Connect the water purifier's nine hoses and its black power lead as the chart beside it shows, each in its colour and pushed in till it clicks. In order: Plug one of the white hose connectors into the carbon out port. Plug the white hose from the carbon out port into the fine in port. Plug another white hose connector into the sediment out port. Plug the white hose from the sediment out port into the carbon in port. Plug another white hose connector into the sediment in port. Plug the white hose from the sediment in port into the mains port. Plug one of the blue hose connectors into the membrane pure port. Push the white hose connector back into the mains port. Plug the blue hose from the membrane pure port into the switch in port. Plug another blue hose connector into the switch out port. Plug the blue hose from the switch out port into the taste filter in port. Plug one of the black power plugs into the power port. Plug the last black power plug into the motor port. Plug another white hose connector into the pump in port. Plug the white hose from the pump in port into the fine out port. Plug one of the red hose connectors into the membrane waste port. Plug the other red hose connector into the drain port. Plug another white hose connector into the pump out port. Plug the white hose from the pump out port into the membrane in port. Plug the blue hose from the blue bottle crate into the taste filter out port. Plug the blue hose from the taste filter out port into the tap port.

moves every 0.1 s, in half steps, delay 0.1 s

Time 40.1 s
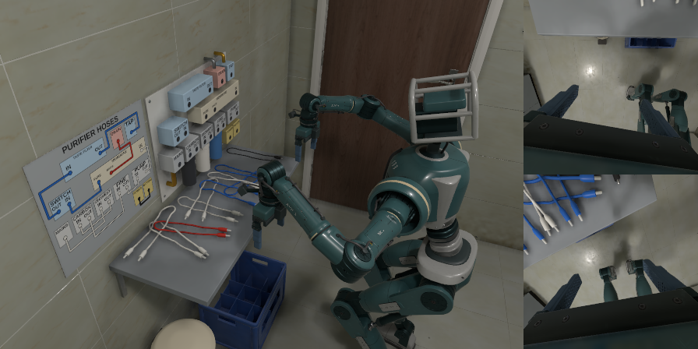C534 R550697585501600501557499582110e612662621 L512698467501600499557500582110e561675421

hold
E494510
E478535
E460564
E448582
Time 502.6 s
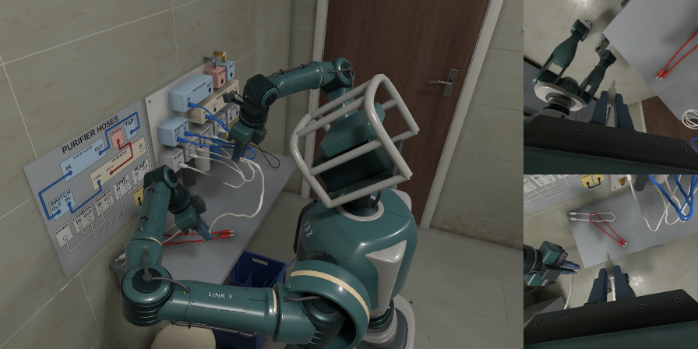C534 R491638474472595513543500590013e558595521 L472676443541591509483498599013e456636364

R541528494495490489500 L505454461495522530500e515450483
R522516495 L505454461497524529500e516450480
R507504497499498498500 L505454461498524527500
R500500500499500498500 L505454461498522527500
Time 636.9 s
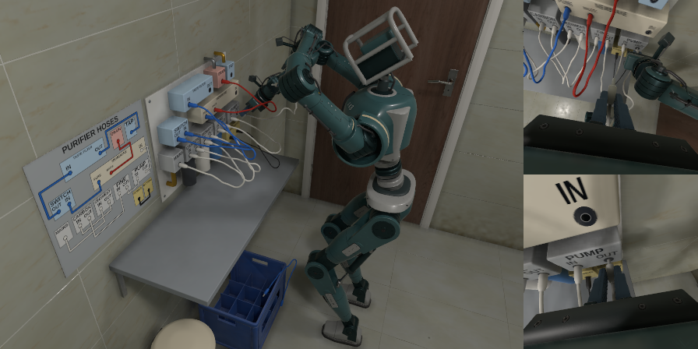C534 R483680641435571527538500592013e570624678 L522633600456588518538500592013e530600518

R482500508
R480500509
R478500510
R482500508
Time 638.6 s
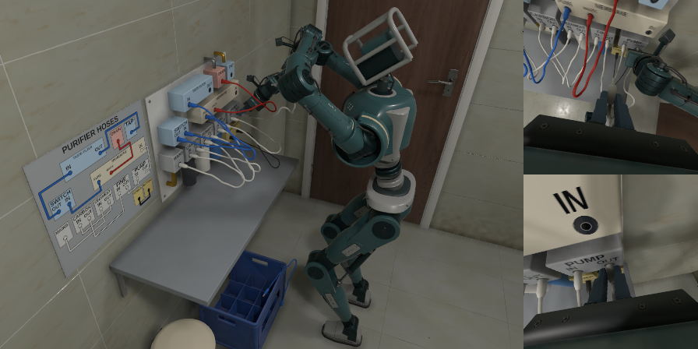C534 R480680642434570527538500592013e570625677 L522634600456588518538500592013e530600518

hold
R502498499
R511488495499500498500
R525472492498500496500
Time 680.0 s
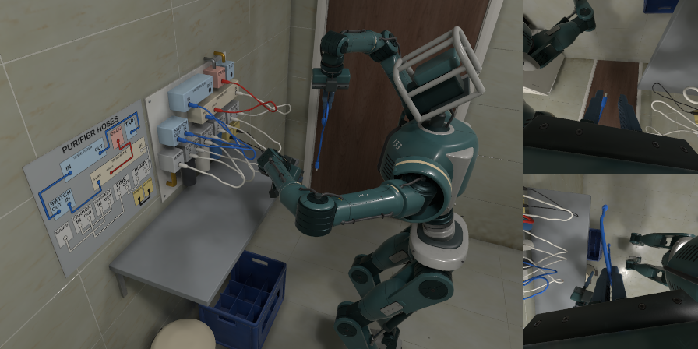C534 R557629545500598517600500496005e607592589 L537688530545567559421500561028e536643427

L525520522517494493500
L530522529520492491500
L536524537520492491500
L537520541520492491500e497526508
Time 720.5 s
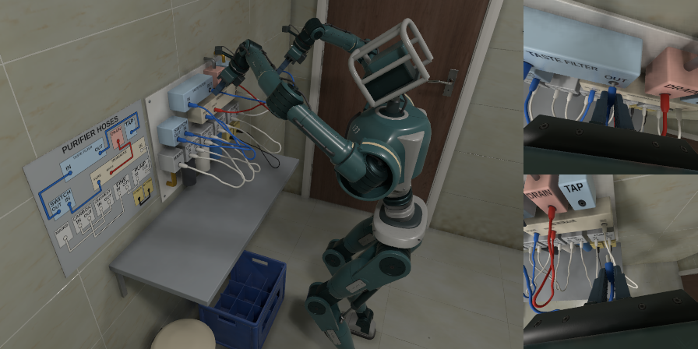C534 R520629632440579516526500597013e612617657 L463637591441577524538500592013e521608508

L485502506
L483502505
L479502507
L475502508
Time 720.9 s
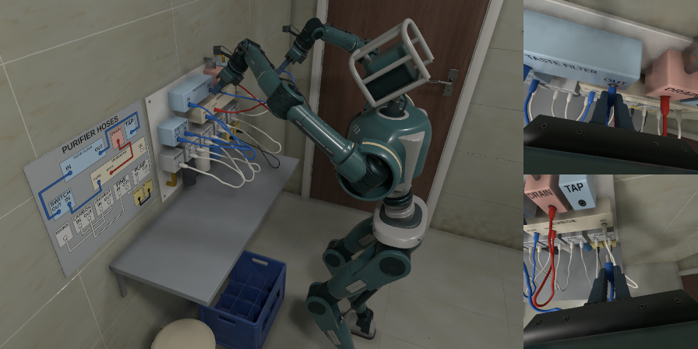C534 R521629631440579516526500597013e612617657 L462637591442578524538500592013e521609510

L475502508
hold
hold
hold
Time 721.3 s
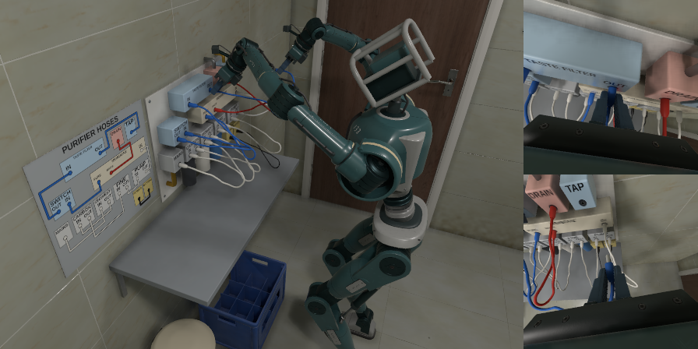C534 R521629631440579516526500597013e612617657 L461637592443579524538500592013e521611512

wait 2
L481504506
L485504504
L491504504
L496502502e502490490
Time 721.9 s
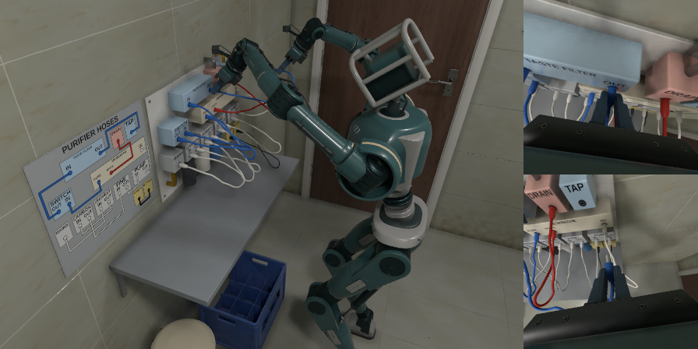C534 R521629631440579516526500597013e612617657 L461637592442578524538500592013e521610511

L500502500
L504502498
L506502498500500500500
hold
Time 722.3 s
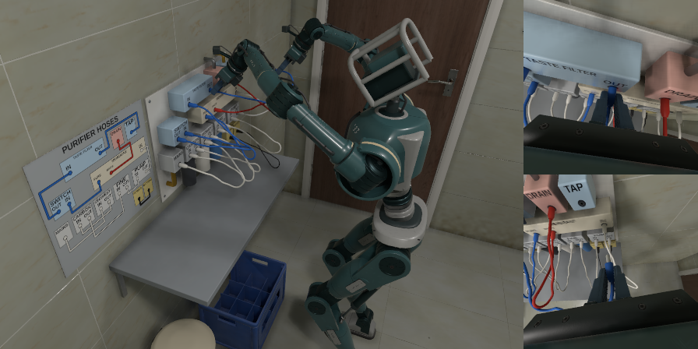C534 R520630632441579516526500597013e612617657 L461637592441577525538500592013e521608509

hold
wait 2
R483502496 L504502498499500498515
R464504492 L503500501500500500500
R445508484 L501500502
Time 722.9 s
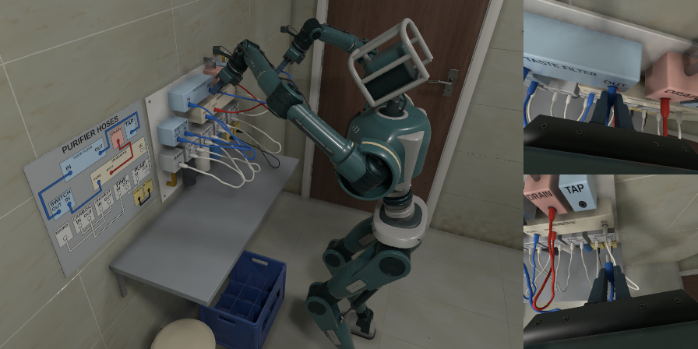C534 R517630631441579516526500597013e609616656 L462637592441577525538500592022e521609509

R433508481 L500496500
R421512478 L511486495
R413512481 L524472490499500498500
R417514490 L536458482498500496500
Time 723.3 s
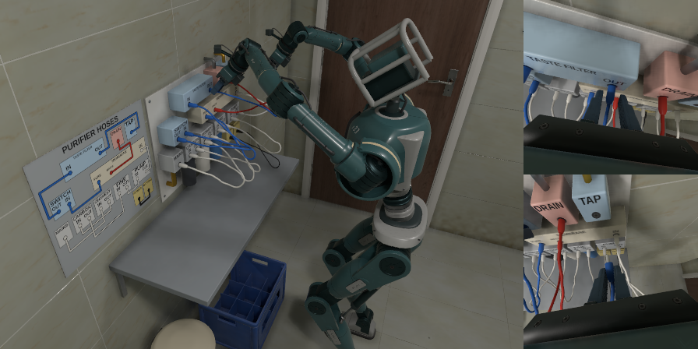C534 R500632627441579516526500597013e595614650 L464634591441577525538500592028e522607508

R427516503e451500473 L542454477498502494500
R446514512 L547464458497502493500
R466508512 L547482436496502491500e502472429
R480506509 L542504416496504491500e495480408
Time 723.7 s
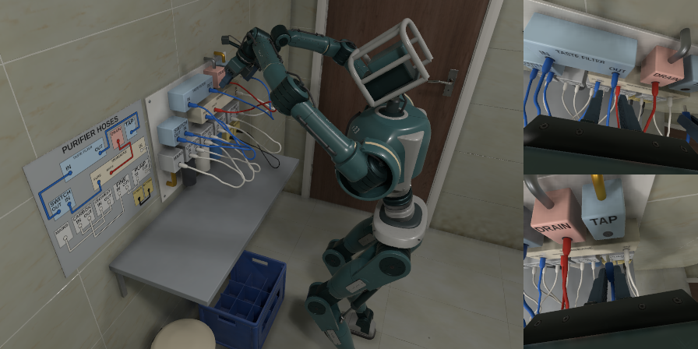C534 R489635628441579516526500597013e588615646 L472627584444580524539500592028e523603503

R488502503 L536522406495504489500e491494399
L533532401494504487500e491504397
R500500500 L533534399494504487500e494510400
L535536400494504487500e497516403
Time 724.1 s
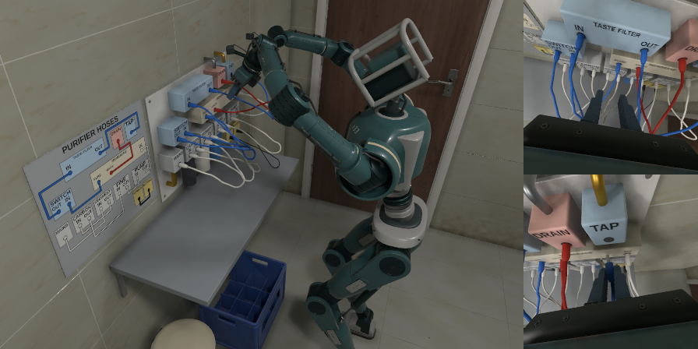C534 R486636629441579516526500597013e586615646 L481632561452585523543499591028e522601477

L533538401493504488500e502522408
L532544401493504488500e505526411
L532548403493504488500
L533550405494502487500
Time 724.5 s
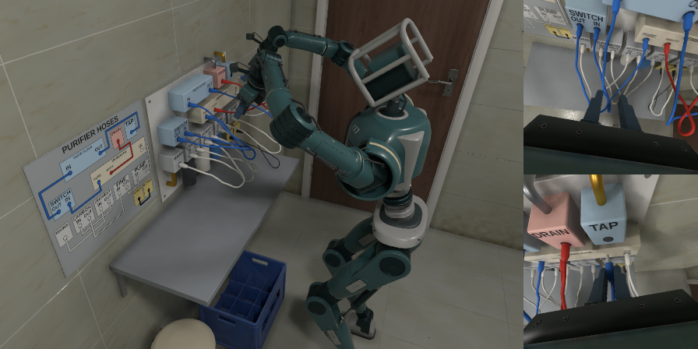C534 R487636629441579516526500597013e586615646 L489641541460589521545500589028e523607457

R500500500 L531552406494502487500
L530554409493504488500
L530558409493504488500
L529560411493502490500e528556425
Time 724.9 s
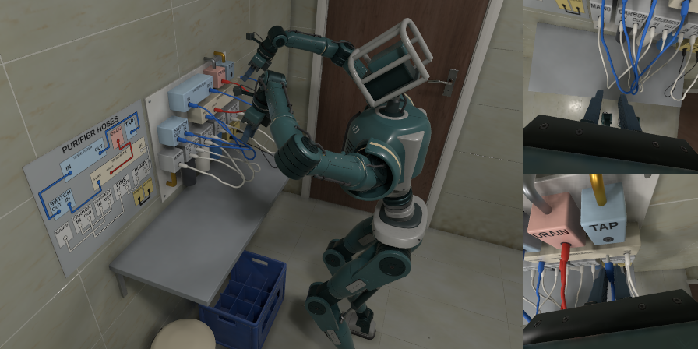C534 R486636629441579516526500597013e586615646 L495651523467593518547500588028e526615443

L529560411493502490500e533560429
L530560413493504490500e536566432
L530562413493504490500
L528564414493502490500
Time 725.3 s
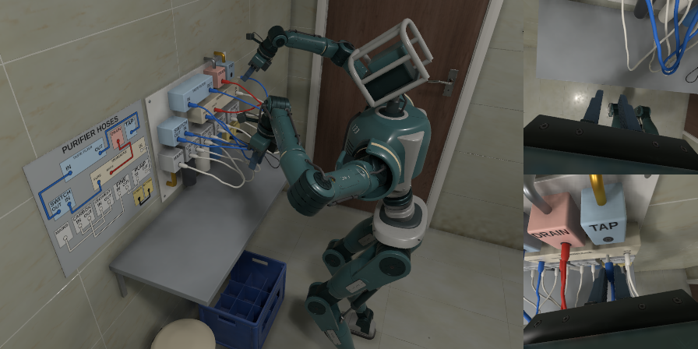C534 R487636629441579516526500597013e586615646 L502665502475596515550500587028e535633424

L529564416493502490500
L526560424494502492500
L523552431494502492500
L519542444495502493500
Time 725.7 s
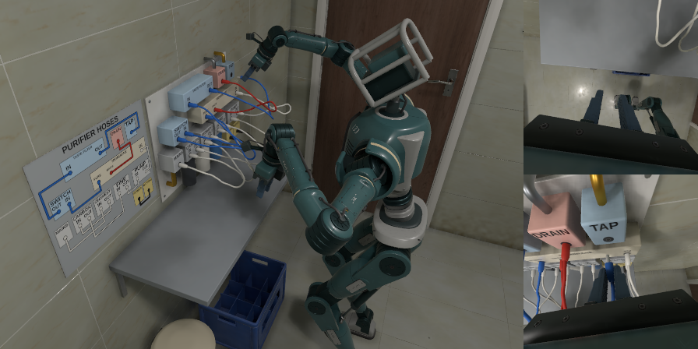C534 R487636629441579516526500597013e586615646 L508678486481597512551499586028e546650414

L515530459496502495500
L508516479
hold
L500500500
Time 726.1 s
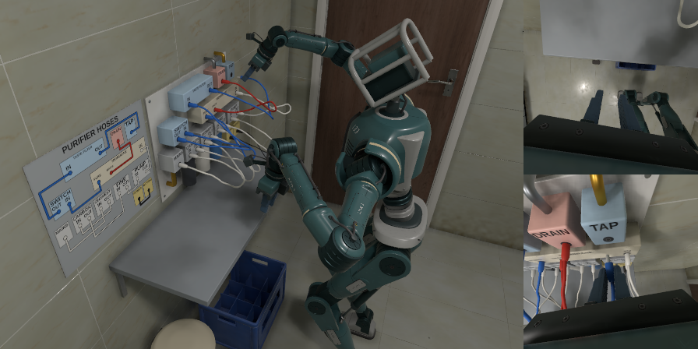C534 R487636629441579516526500597013e586615646 L510682480483598511552499585028e551656412

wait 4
R496498502500504500500
R493496503500508500500
R491496504500510500500
R491496504500510500500
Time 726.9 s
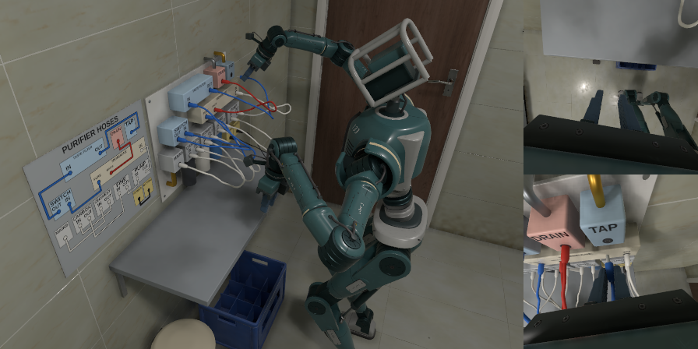C534 R486635629441579517528500596013e585615645 L510682480483598510552500586028e550656412

R491496504499510498500
R489496505499510498500
R487498506500508500500
R485498506502506499500
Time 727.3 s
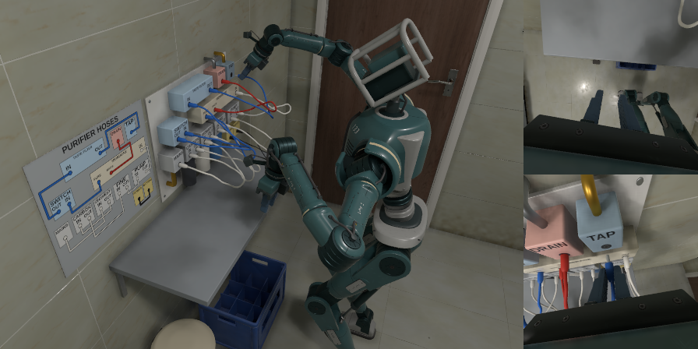C534 R484635630443580521536500593013e582614642 L510682480483598510552500586028e550656412

R487498506
R486500504500502500500
R487500506
R489500505
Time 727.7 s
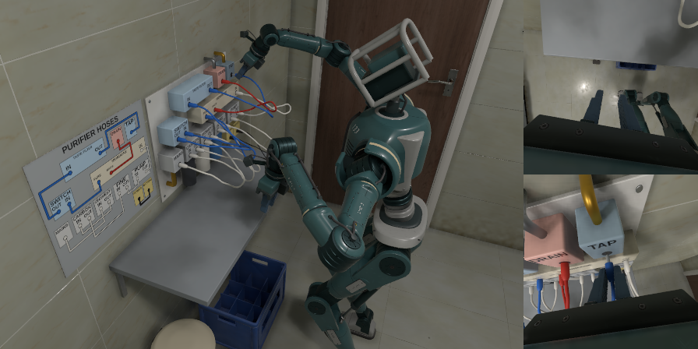C534 R480634631444580523539500592013e579614639 L510682480483598510552500585028e550656412

hold
hold
hold
R493498503
R487498506
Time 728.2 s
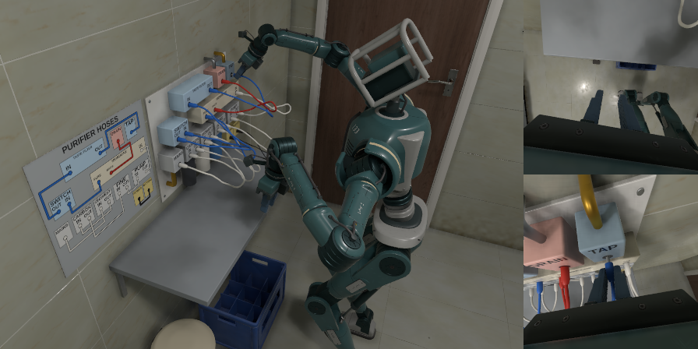C534 R479635632445580523539500592013e578614638 L510682480483598510552500585028e550656412

R483498507
R482498508
R480498509
R476498510
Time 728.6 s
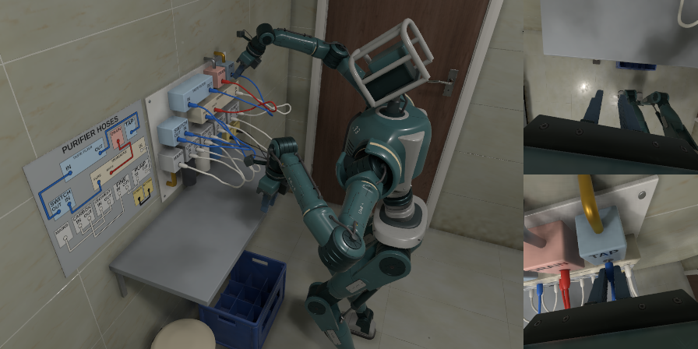C534 R478635632446581523539500592013e575615636 L511682480483598511552500585028e551656412

hold
hold
hold
R487498506
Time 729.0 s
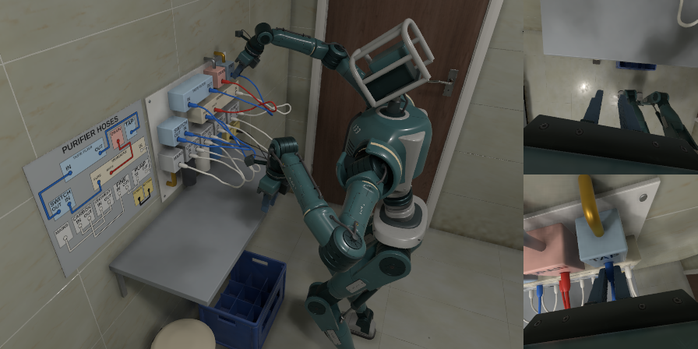C534 R477635633446581523539500592013e575615636 L511682480483598511552500585028e550656412

R489498505
R493498503
R496498502
R500498500
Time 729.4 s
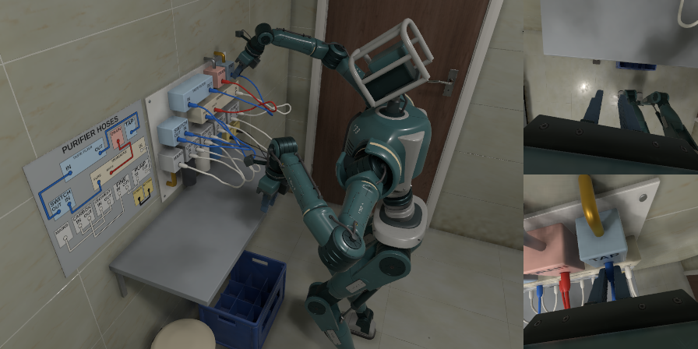C534 R477635633445580523539500592013e576615637 L510682480483598510552500586028e550656412

R504498498
hold
hold
hold
R502498499500500500515
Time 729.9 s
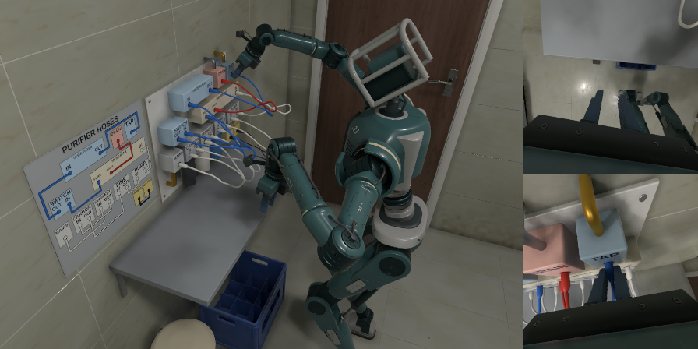C534 R477635633444580523539500592013e576615638 L510682480483598510552500586028e550656412

R500500500
hold
R501500497
R510488493499500498500e507486497
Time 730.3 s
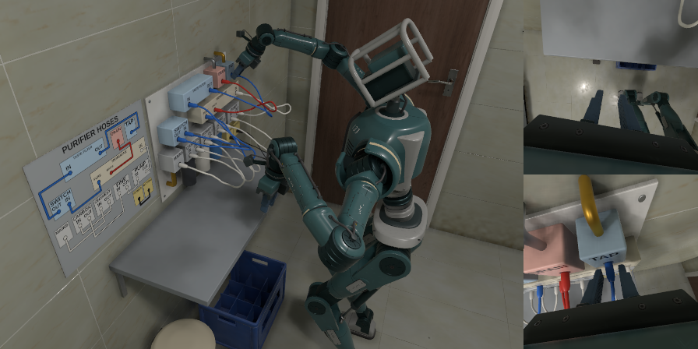C534 R477635633444579523539500592028e576615638 L510682480483598510552500585028e550656412

R524472490
R536458487498498496500
R544454485498498494500 L500500500
R556456489498498494500
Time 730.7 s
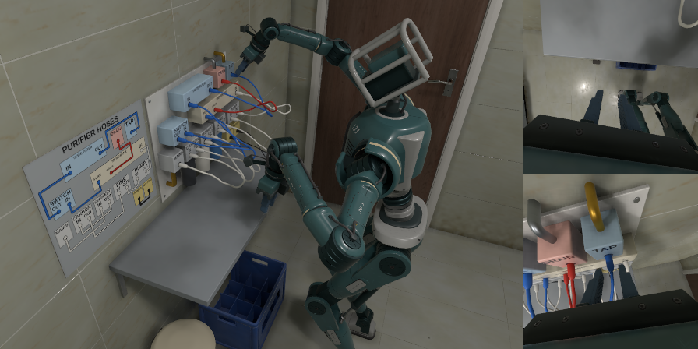C534 R483628630445581522538500593028e579612638 L510682480483598510552500585028e551656412

R574466494496498491500
R590482502495496489500e557488532
R602494510494496487500
R608504514496496485500
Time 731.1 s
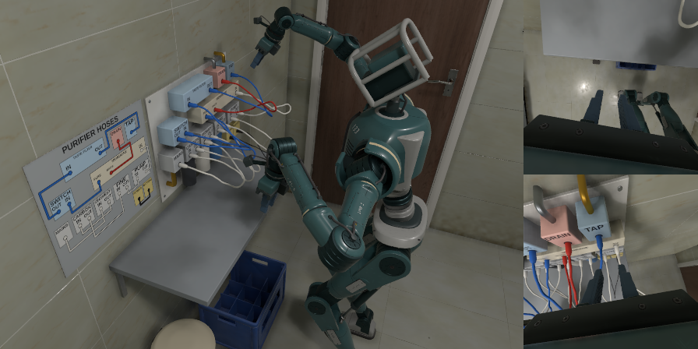C534 R502622630451585518535500594028e592608644 L510682480483598511552500585028e550656412

R607510515496496485500
R604524514494496485500
R602538515494496485500e570526542
R598550514496496485500e570532537
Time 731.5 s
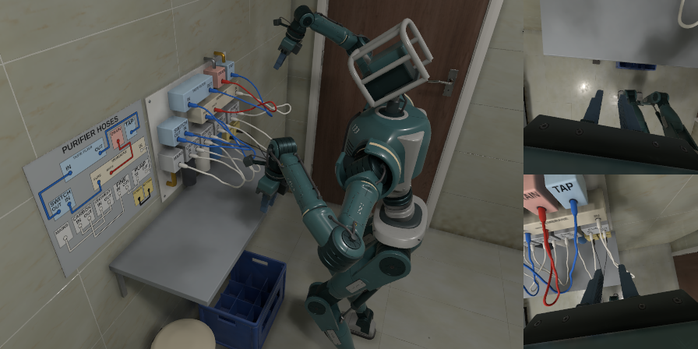C534 R525627633459590514532500595028e607613654 L510682480483598511552500585028e551656412

R592558512496496486500e567540534
R585566511494496487500e564548533
R584570512494496487500e565550529
R579574512494496487500
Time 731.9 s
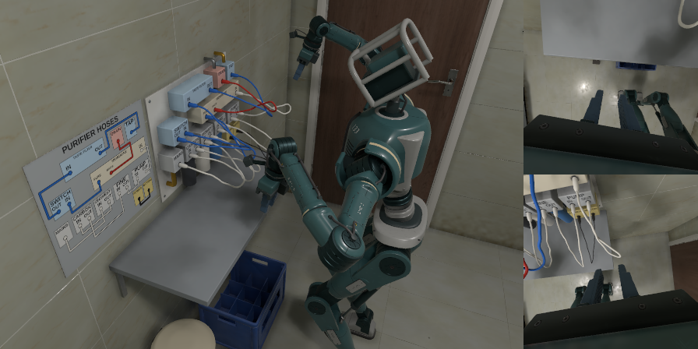C534 R543640636467594510529500596028e621623661 L510682480483598511552500585028e550656412

R576576509497496488500
R574580510497498488500
R572580510497498488500
R569580509496496491500
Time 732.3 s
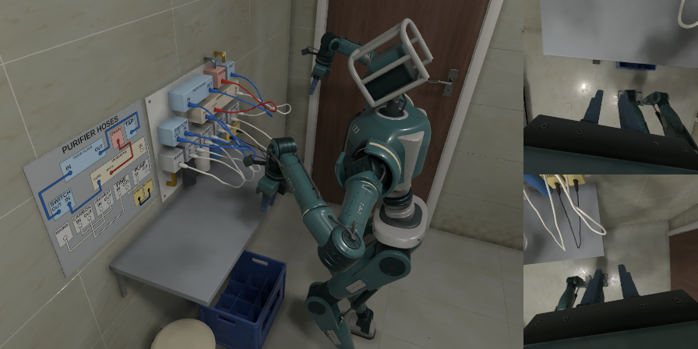C534 R557655638473596508528500596028e631632664 L510682480483598511552500585028e550656412

R567580508496496491500
R562576508498498490500
R555566507499498492500
R544552505498498494500
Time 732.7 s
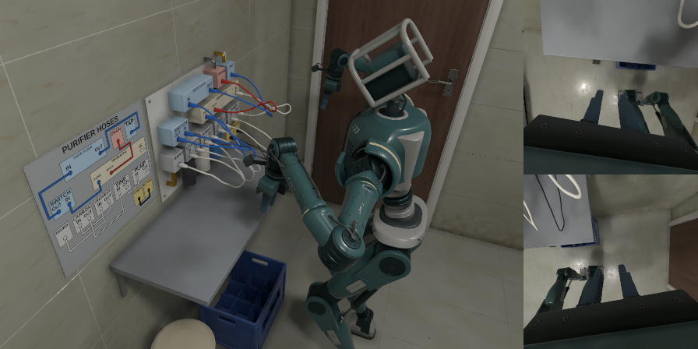C534 R573674640479598506525500597028e648648663 L510682480483598511552500585028e550656412

R532538504498498494500
R516520502
R504506500
hold
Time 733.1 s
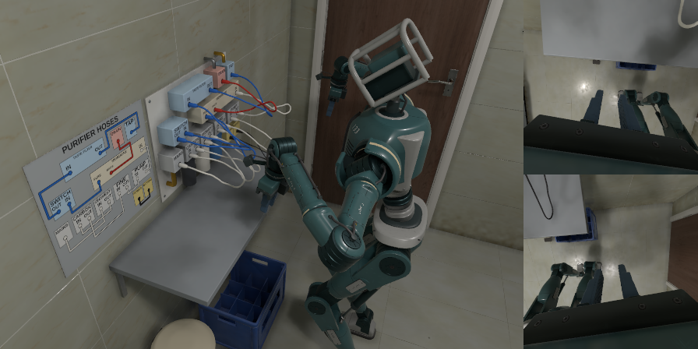C534 R577679641482598505524500597028e653652662 L510682480483598511552500586028e550656412

hold
hold
hold
hold
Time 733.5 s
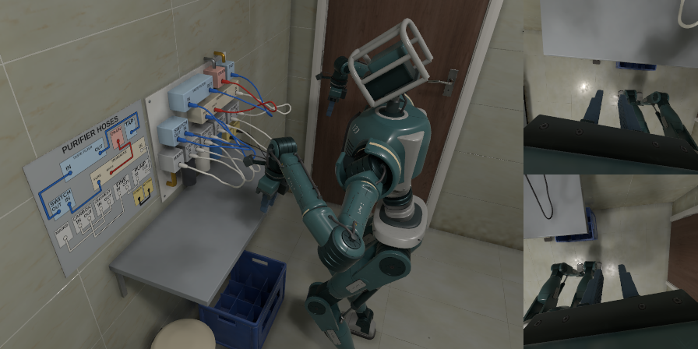C534 R577679641482598505525500597028e653652662 L510682480483598510552500586028e550656412

hold
hold
hold
hold
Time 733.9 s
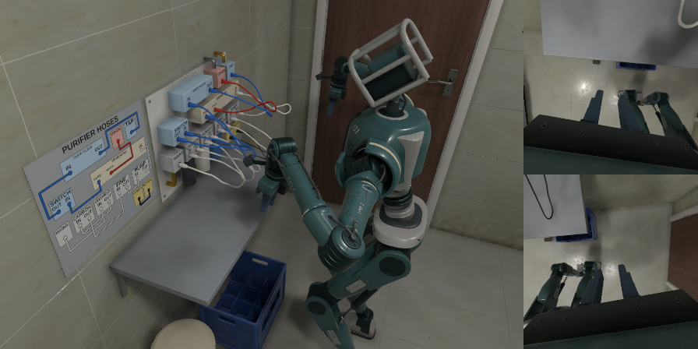C534 R577679641482598505525500597028e653652662 L510682480483598510552500585028e550656412

done
